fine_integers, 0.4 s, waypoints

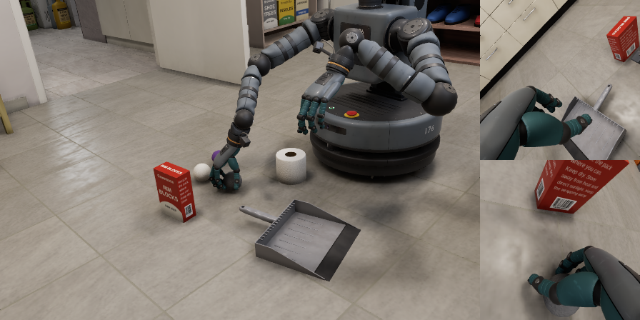R 530 -133 35, -22 9 -97, 87 -44 -23, 33, tips 58 38 118, 21 78 125, 4 95 125, -13 79 121, -28 67 109. L 440 177 313, 0 0 -100, -100 0 0, 43, tips 58 -38 118, 22 -97 127, 4 -95 125, -13 -78 122, -28 -67 109. Camera 1170 962 762, -47 -76 -45, -83 56 -8
53015,-13273,3519,-25073,-15472,2061,3334,5797,3804,11797,2118,7791,12518,433,9483,12543,-1295,7929,12137,-2785,6723,10924,43964,17692,31339,22206,-22168,-15,4281,5786,-3795,11822,2158,-9664,12697,409,-9487,12530,-1285,-7807,12195,-2788,-6736,10912

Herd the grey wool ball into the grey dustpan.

49170,-9176,3644,-25723,-13434,1520,3349,5845,3769,11846,2101,7775,12496,429,9465,12543,-1190,7579,12237,-2776,6709,10922,43968,17685,31344,22205,-22167,-16,4275,5788,-3810,11818,2169,-9932,12603,405,-9470,12529,-1289,-7802,12199,-2778,-6720,10909
